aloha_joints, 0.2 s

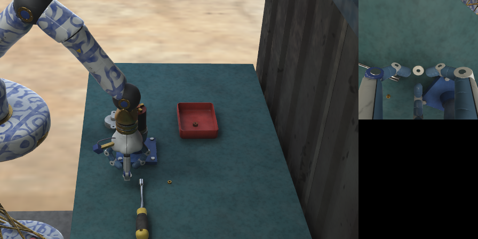R joints 11 39 17 106 -17 37 -99, 516 19 18, 0 0 -100, -42 91 0, 35, tips 0 -25 132, 22 13 132, -22 13 132. Torso joints 524. Base. Camera 1089 -1169 1113, -28 77 -57, 93 36 4
[0.187, 0.678, 0.290, 1.850, -0.293, 0.653, -1.727, 0.24, 0.000, -0.025, 0.132, 0.022, 0.013, 0.132, -0.022, 0.013, 0.132, 0.524, 0.000, 0.000, 0.000]

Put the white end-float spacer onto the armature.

[0.177, 0.710, 0.278, 1.851, -0.307, 0.619, -1.717, 0.25, 0.000, -0.025, 0.133, 0.022, 0.013, 0.133, -0.023, 0.013, 0.133, 0.524, 0.000, 0.000, 0.000]
